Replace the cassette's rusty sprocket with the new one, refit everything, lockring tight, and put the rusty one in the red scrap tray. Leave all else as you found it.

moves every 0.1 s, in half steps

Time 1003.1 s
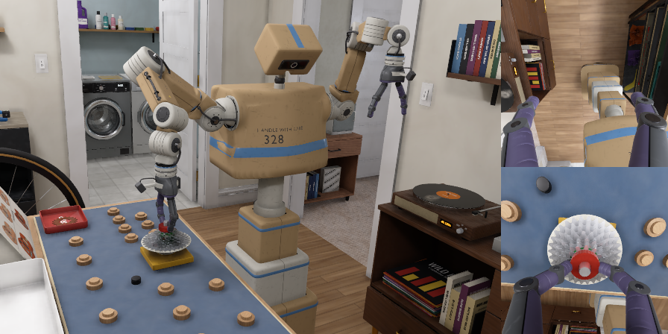C518 R448642555500600500454500589033t500476645i500525646e426538595 L614567624500600500414500450126t500575646i500426647e598512679

R499494502499606502500
R499494502499604502500
R499494502500606500500
R498494504500604500500
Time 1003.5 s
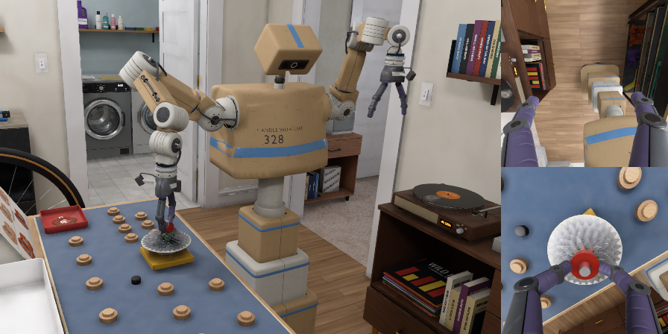C518 R448642555500600500526500596033t500476645i500525646e423541595 L614567624500600500414500450126t500575646i500426647e599512679

R498494504500606500500
R498494504500604500500
R498494504500606500500e495510497
R500494504500602500500
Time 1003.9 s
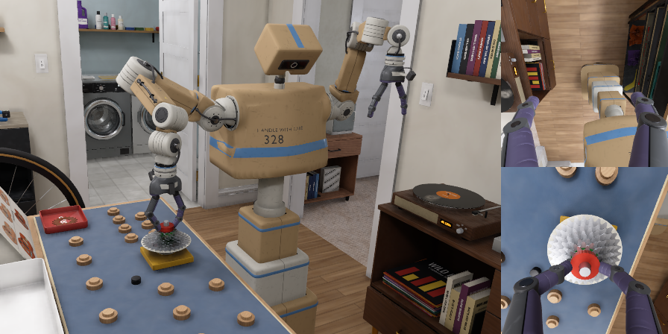C518 R448642555500600500585500552033t500476645i500525646e421545595 L614567624500600500414500450126t500575646i500426647e599512679

R500494504500588500500
R500494504500572500500
R500492504500554500500
R500492504500542500500
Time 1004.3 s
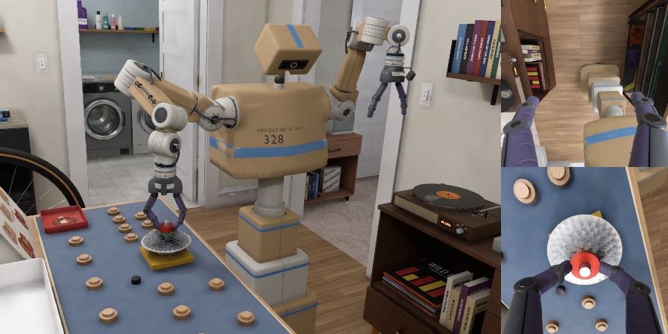C518 R448642555500600500600500501033t500476645i500525646e419547595 L614567624500600500414500450126t500575646i500426647e599512679

R501494503500534500500
R501494503499534502500
R500492504499534502500
R500494504500536500500
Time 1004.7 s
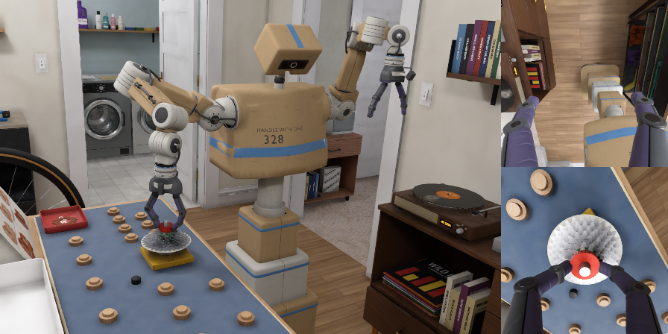C518 R448642555500600500597500477033t500476645i500525646e419548595 L614567624500600500414500450126t500575646i500426647e599512679

R501494503500534500500
R500492504500534500500
R500492504500526500500
R501494503500520500500
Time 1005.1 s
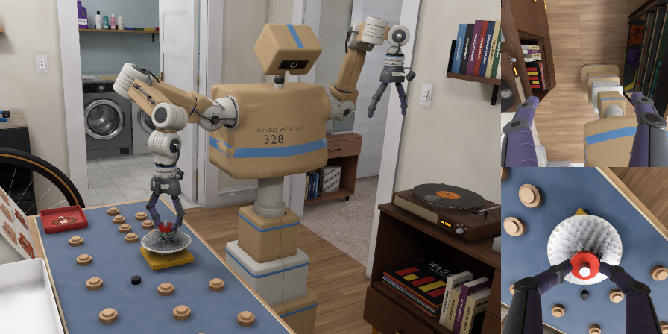C518 R448642555500600500590500457033t500476645i500525646e418549595 L614567624500600500414500450126t500575646i500426647e599512679

R501494503500516500500
R501494503500514500500
R500496504500496500500
hold
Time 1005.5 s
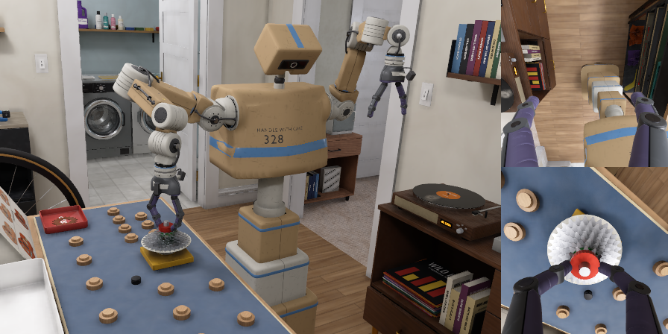C518 R448642555500600500589500454033t500476645i500525646e418549595 L614567624500600500414500450126t500575646i500426647e599512679

hold
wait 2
Rt500518494i500473490
R501494503t500499500i500499500
R500492504t500498500i500502500
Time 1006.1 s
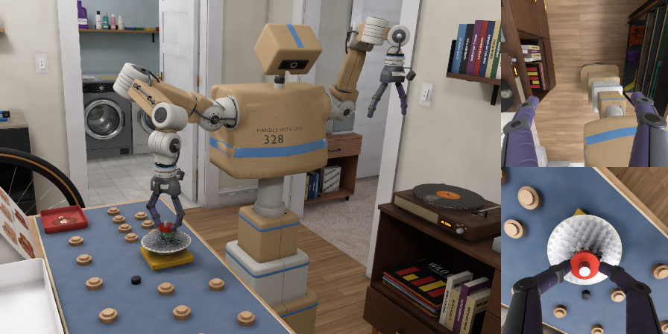C518 R448642555500600500590500456036t500474646i500526646e418549595 L614567624500600500414500450126t500575646i500426647e599512679

R500490504t500496500i500504500
R500478504
R498464499
R489456477499506502500
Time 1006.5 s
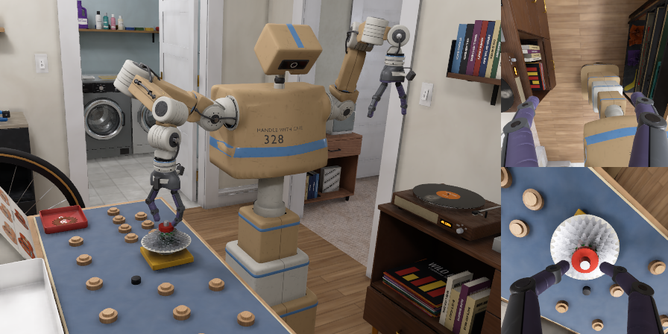C518 R447638555500600500589500455042t500471646i500529646e419547596 L614567624500600500414500450126t500575646i500426647e599512679

R480460453500512500500t500499500
R469482428500518500500i500501500
R463508414500522500500
R461534413497526501500t500499500
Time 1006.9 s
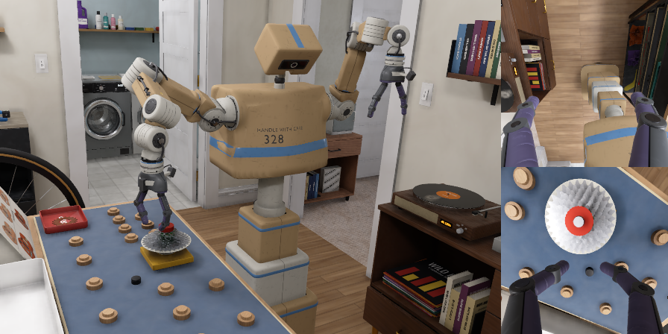C518 R441635539500600501582500443044t500470646i500530646e426545590 L614567624500600500414500450126t500575646i500426647e599512679

R466550420497526501500
R468562432497524501500
R472564441497520501500
R479556455497516501500
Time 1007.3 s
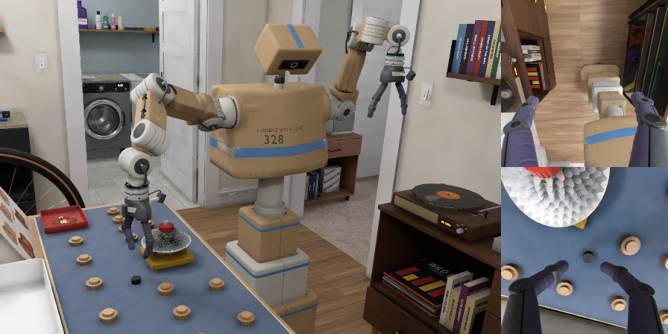C518 R434648524500600501572501431044t500469646i500530646e435554578 L614567624500600500414500450126t500575646i500426647e599512679

R485538471497512501500
R492518488
hold
R501498503
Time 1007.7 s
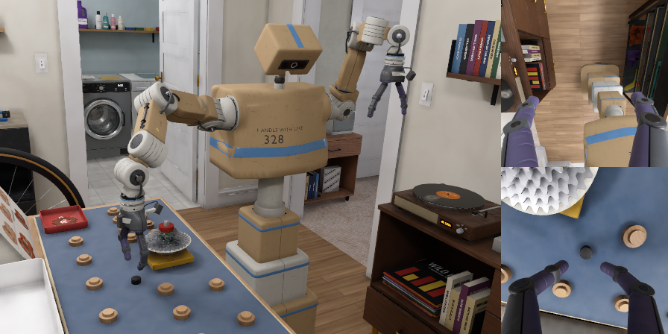C518 R433652521500600500569501428044t500469646i500530646e438559575 L614567624500600500414500450126t500575646i500426647e599512679

hold
hold
hold
hold
R503514503t500501500i500498500
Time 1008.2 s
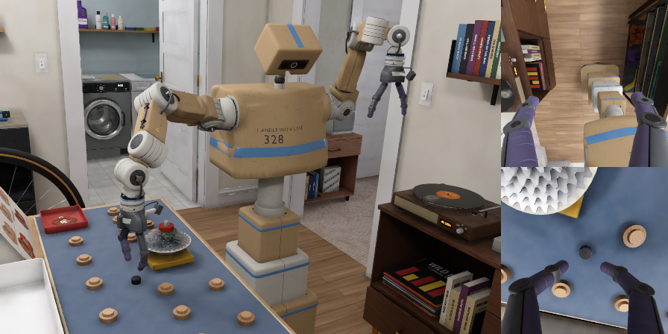C518 R433653521500600500569500428044t500469646i500530646e438559575 L614567624500600500414500450126t500575646i500426647e599512679

R503532503t500505500i500492499
R503542503t500501500i500498500
R503542503t500505499i500492498
R503532503t500501500i500498500
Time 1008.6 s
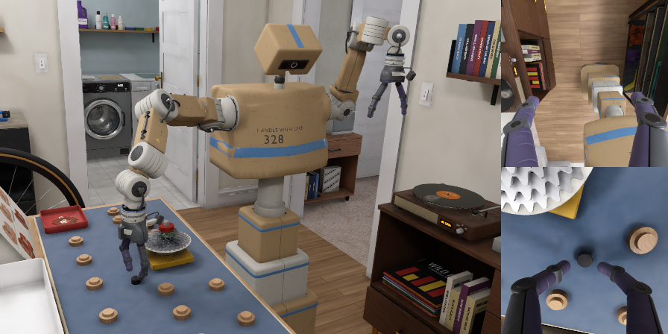C518 R434661521499600500569501428037t500472645i500526646e439564573 L614567624500600500414500450126t500575646i500426647e599512679

R502522505t500506499i500492498
R503510503t500499501i500503501
R500502504498500499500
hold
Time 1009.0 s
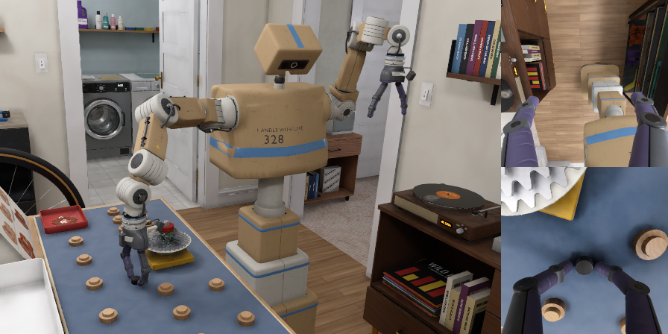C518 R434665521500600500569500428033t500474646i500524646e439566572 L614567624500600500414500450126t500575646i500426647e599512679

hold
Rt500505500i500496500
Rt500505500
Rt500505500
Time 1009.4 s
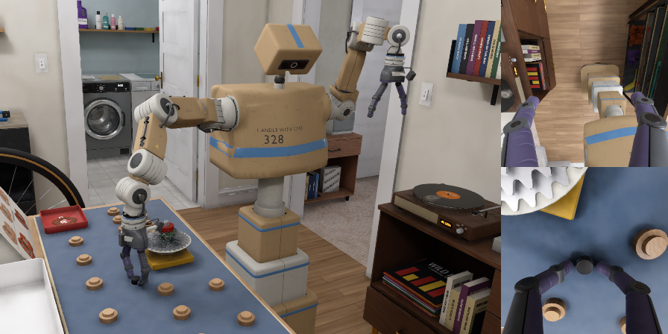C518 R434665521500600500569500428030t500477646i500523646e439566573 L614567624500600500414500450126t500575646i500426647e599512679

Rt500505500i500496500
Rt500505500i500496500
Rt500505500
Rt500502500i500499500
Rt500504498i500494498
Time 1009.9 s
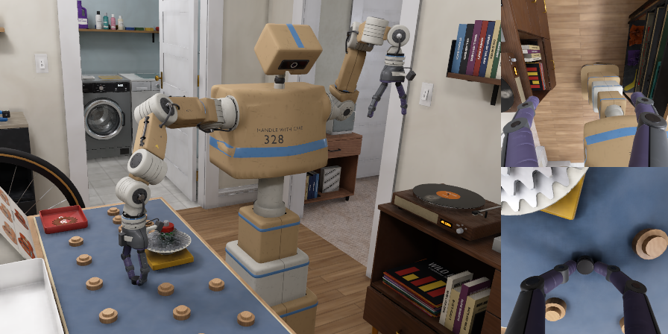C518 R434665521500600500569500428022t500481646i500520647e439566573 L614567624500600500414500450126t500575646i500426647e599512679

Rt500509496i500486495
Rt500513495i500481493
R501492503
R501480503i500481493
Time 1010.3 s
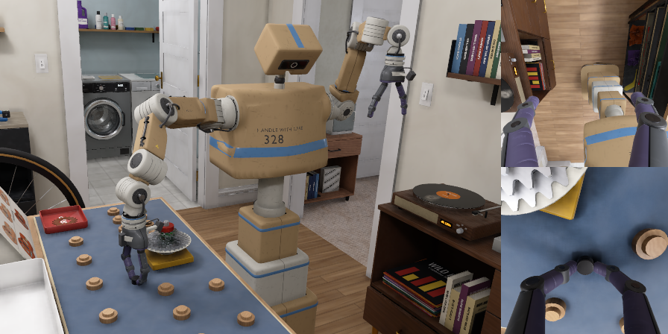C518 R434664521500600500569500428019t500483645i500519646e439566573 L614567624500600500414500450126t500575646i500426647e599512679

R500466504
R501444507
R504424511i500482493
R510410522
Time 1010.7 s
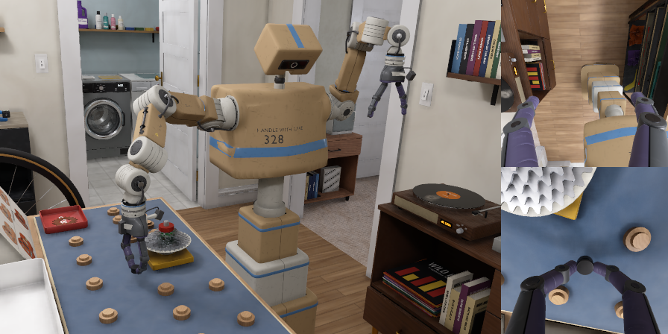C518 R434654521500600499569499428019t500483646i500518646e437560575 L614567624500600500414500450126t500575646i500426647e599512679

R514406537
R521414554
R527424570
R531440580
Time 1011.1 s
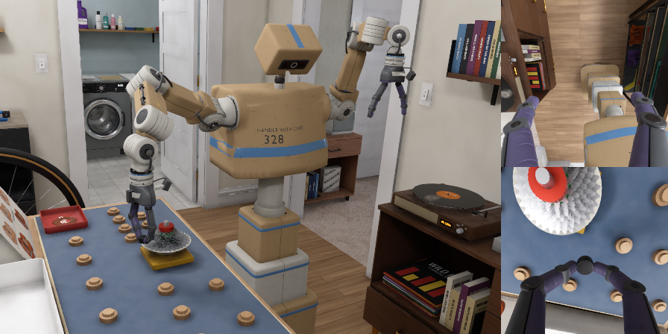C518 R438637531500600499569499428019t500483646i500518646e430548584 L614567624500600500414500450126t500575646i500426647e599512679

R534454588
R535474591e467478547
R535492587e473484538
R530500573e478494527
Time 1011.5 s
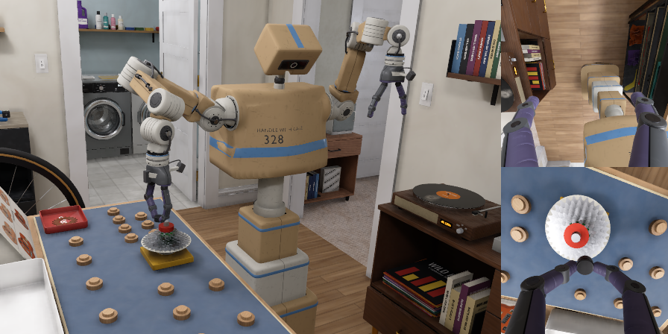C518 R445632548500600499569499428019t500483646i500518646e421544595 L614567624500600500414500450126t500575646i500426647e598512679

R520502551503500499500e488496516
R511500529e498494508
R505498513
hold
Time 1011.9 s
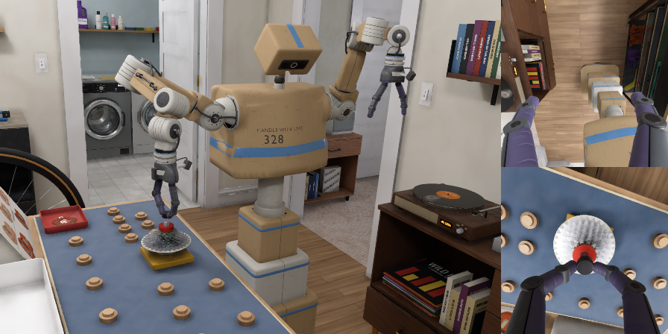C518 R448632555500600500569500428019t500483646i500518646e419543598 L614567624500600500414500450126t500575646i500426647e598512679

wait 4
R501498503
hold
hold
hold
R500506504t500521490i500470485
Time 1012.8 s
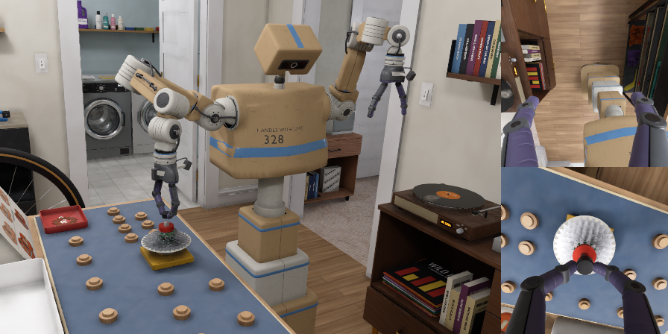C518 R448633555500600500569500428019t500483646i500518646e419544598 L614567624500600500414500450126t500575646i500426647e598512679

R500514504t500532482i500456471
R500514504t500534479i500453467
R500510504t500534479i500452466
R500508504
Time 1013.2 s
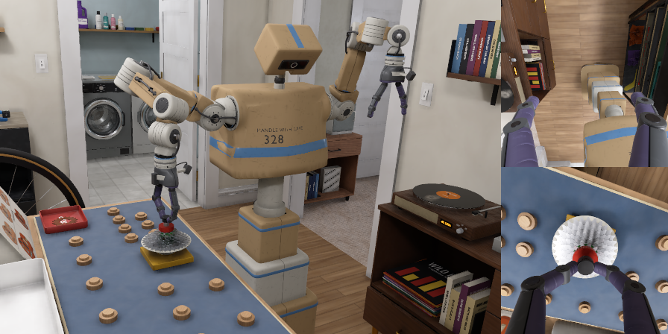C518 R448636555500600500569500428017t500484645i500518646e419545597 L614567624500600500414500450126t500575646i500426647e598512679

R501508503t500533480
hold
hold
hold
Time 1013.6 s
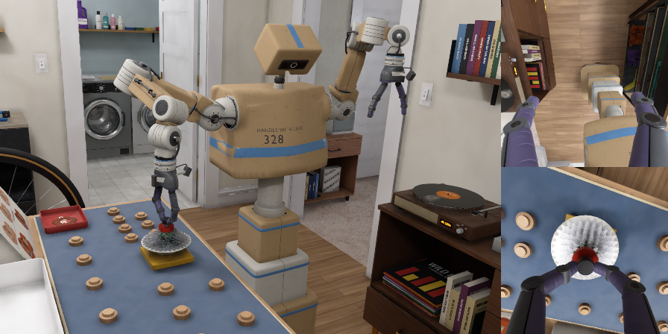C518 R448637555500600500569500428017t500484645i500518646e418546596 L614567624500600500414500450126t500575646i500426647e598512679

R501500503
R501504503
R501508503
R501508503
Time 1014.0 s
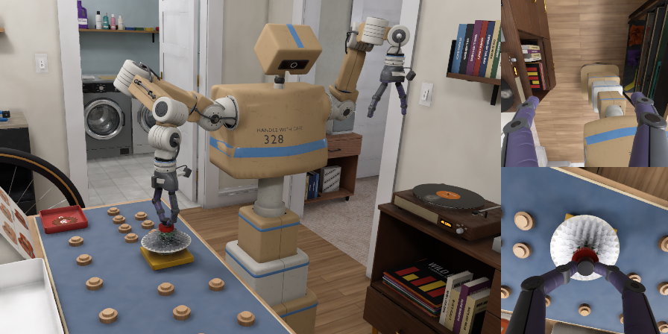C518 R448638555500600500569500428017t500484645i500518645e418547596 L614567625500600500414500450126t500575646i500426647e599512679

R501512503
R500514504
R500516504
R500518504i500453468
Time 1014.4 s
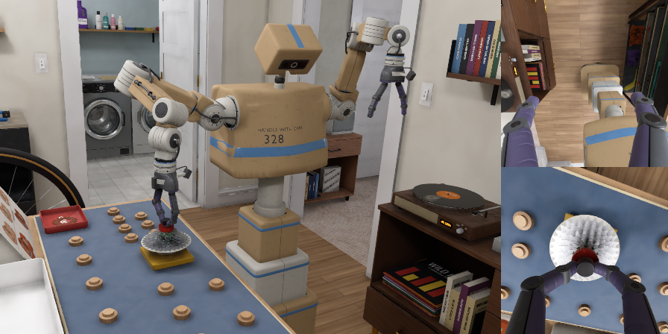C518 R447639555500600499569499428017t500484644i500518645e418547596 L614567625500600500414500450126t500575646i500426647e598512679

R501496503
hold
hold
hold
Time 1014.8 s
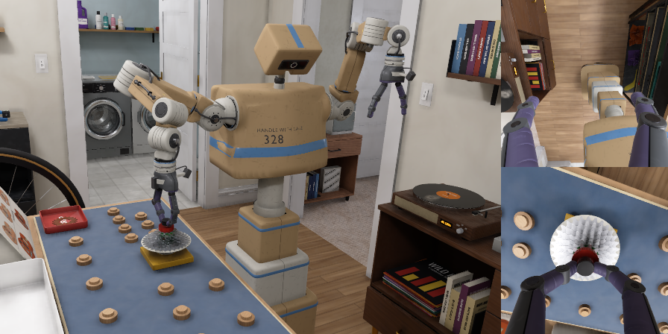C518 R447639555500600500569500428017t500484645i500518645e418547596 L614567624500600500414500450126t500575646i500426647e598512679

R501498503
hold
hold
R503496503
R503494503
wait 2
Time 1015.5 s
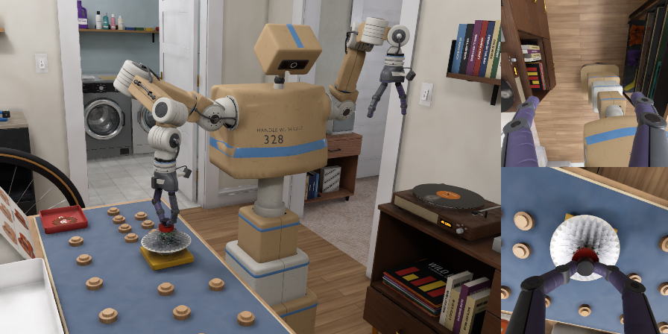C518 R447639555500600500569500428017t500484645i500518645e418547596 L614567624500600500414500450126t500575646i500426647e598512679

hold
R501494503
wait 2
R501492503t500518492i500473488
Rt500501500i500499500
R501490503t500498500i500502500
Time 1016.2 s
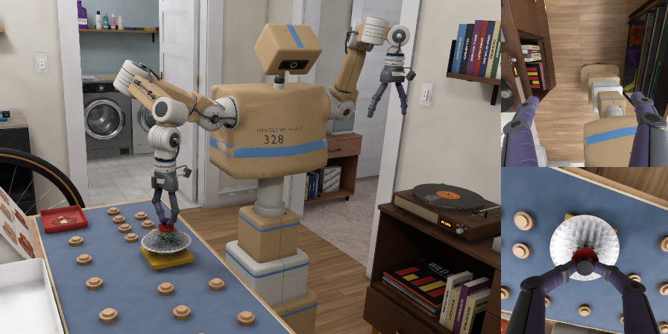C518 R448638555500600500569500428020t500482646i500519646e418547596 L614567624500600500414500450126t500575646i500426647e599512679

R500488504t500497500i500504500
R500478504t500490499i500510500
R500462504t500474499i500524500
R498436508t500477500i500521500e513458519
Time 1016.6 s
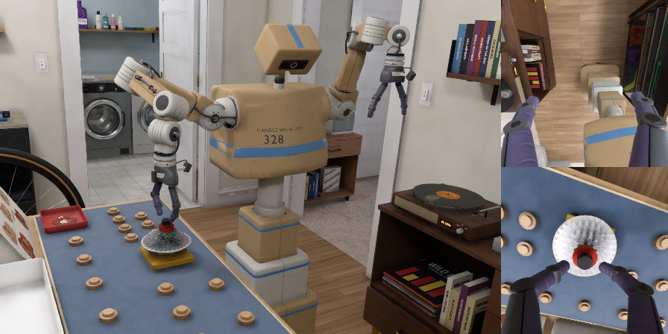C518 R448633555500600500569500428052t500465645i500533646e419545597 L614567624500600500414500450126t500575646i500426647e599512679

R495416515t500485501i500515501e519440535
R489410524t500496501e515442544
R486414531e512448550
R487430529e517452545
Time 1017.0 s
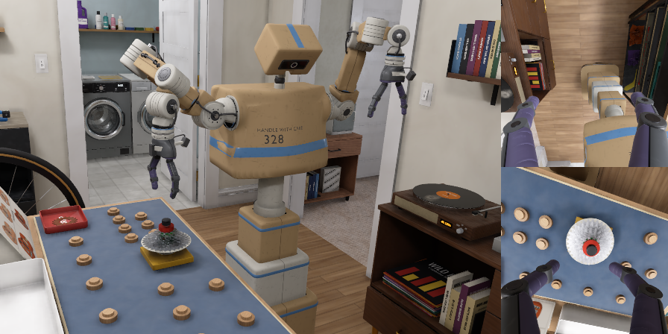C518 R445615560500600499569499428070t500456646i500543647e421533607 L614567624500600500414500450126t500575646i500426647e599512679

R489452524e516466532
R494472513
R499490506
hold
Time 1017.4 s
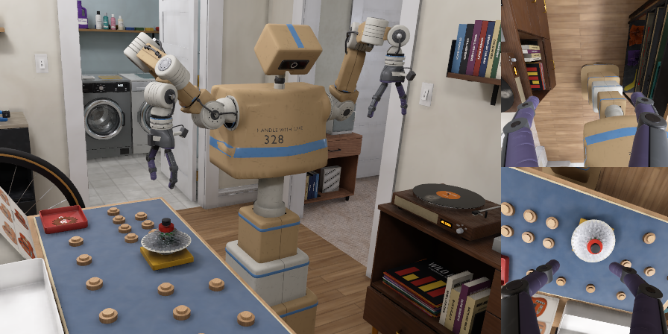C518 R444611562500600500569500428070t500456646i500543647e423529612 L614567624500600500414500450126t500575646i500426647e598512679

hold
hold
hold
hold
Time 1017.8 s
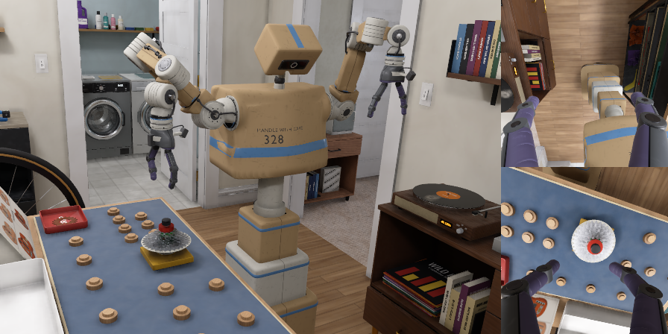C518 R444611562500600500569500428070t500456646i500543647e423529612 L614567624500600500414500450126t500575646i500426647e598512679

hold
hold
hold
hold
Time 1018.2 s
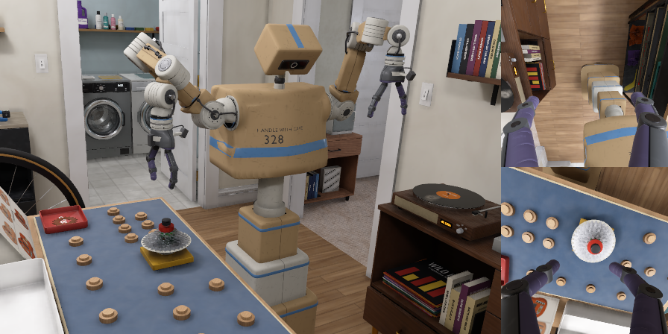C518 R444611562500600500569500428070t500456646i500543647e423529612 L614567624500600500414500450126t500575646i500426647e598512679

done
